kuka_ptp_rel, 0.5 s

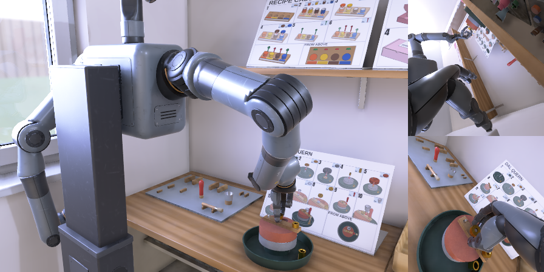R joints -39 80 -20 126 12 -18 44, 336 -329 132, 0 0 -100, 92 40 0, 29, tips 17 24 124, 26 69 125, 6 69 125, -13 40 65. L joints -53 13 -20 62 -9 104 -91, 92 265 114, 88 34 32, -28 93 -22, 96, tips 17 13 122, 29 -106 123, 6 -107 125, -18 -107 121. Torso joints 852. Base. Camera -547 -792 614, 73 64 -23, 66 -75 0

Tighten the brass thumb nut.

R: PTP_REL {A1 -2.63, A2 -15.24, A3 3.54, A4 2.30, A5 -7.81, A6 -13.97, A7 5.99}
R: GRIP(7.1)
R: SET_thumb({thumb_x 0.0, thumb_y 6.7, thumb_z 0.5})
R: SET_index({index_x -0.3, index_y -4.2, index_z -0.7})
R: SET_middle({middle_x 0.0, middle_y -1.9, middle_z -0.8})
L: PTP_REL {A1 -0.02, A2 0.01, A3 0.01, A4 0.08, A5 0.01, A6 -0.08, A7 0.03}
